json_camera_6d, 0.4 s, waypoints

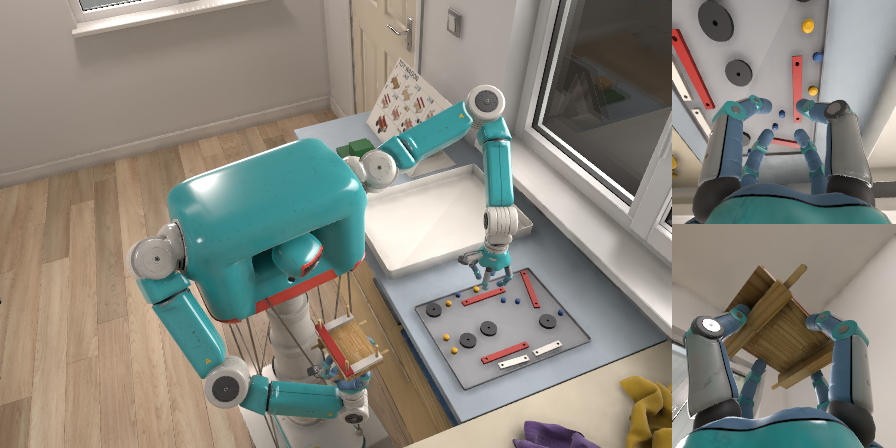R 25 255 1046, -7 -73 -67, 48 57 -67, 93, tips 0 -53 123, 39 0 123, 0 53 123, -41 0 124. L 412 148 1398, 7 73 68, -87 -29 40, 40, tips 0 27 123, 27 0 123, 0 -27 124, -26 0 123. Base. Camera 1203, -6 -73 -68
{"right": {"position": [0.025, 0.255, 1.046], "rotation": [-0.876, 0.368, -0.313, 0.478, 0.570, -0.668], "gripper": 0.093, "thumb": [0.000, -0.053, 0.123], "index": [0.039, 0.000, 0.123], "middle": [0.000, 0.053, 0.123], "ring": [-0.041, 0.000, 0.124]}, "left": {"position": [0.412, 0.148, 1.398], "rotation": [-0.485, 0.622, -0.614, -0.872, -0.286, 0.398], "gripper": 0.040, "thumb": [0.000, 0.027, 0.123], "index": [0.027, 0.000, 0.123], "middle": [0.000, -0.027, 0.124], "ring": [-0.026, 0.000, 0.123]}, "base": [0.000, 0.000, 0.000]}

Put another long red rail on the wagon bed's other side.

{"right": {"position": [0.026, 0.255, 1.046], "rotation": [-0.876, 0.368, -0.313, 0.478, 0.570, -0.668], "gripper": 0.078, "thumb": [0.000, -0.012, 0.114], "index": [-0.010, 0.004, 0.093], "middle": [0.000, -0.002, 0.102], "ring": [0.009, 0.004, 0.095]}, "left": {"position": [0.419, 0.176, 1.462], "rotation": [-0.426, 0.640, -0.639, -0.902, -0.244, 0.357], "gripper": 0.040, "thumb": [0.000, 0.027, 0.123], "index": [0.027, 0.000, 0.123], "middle": [0.000, -0.027, 0.124], "ring": [-0.026, 0.000, 0.123]}, "base": [0.000, 0.000, 0.000]}
